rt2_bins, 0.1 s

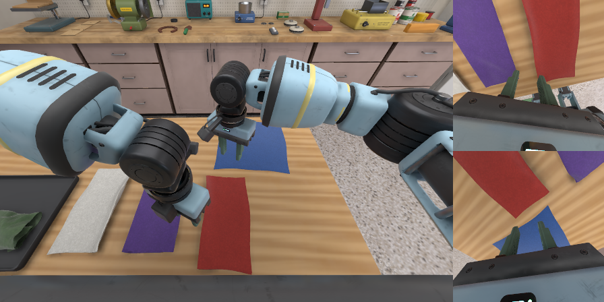R 500 -14 974, 0 -2 -100, 47 88 -2, 39. L 319 87 971, -1 -2 -100, -47 -88 2, 38. Base. Head 0 49. Camera 170 0 1356, 66 0 -75, 0 -100 0

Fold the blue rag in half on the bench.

0 131 118 130 128 128 114 166 136 127 130 129 128 114 166 128 128 128 128 128
